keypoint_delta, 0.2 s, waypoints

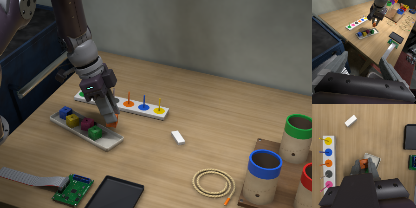R -71 709 1057, 40 91 -6, -13 -1 -99, 25. L -455 607 1035, 78 60 17, 24 -2 -97, 94. Camera 782, 3 54 84, 100 -6 0

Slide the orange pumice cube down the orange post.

R504493508494499511508499520 L500500500
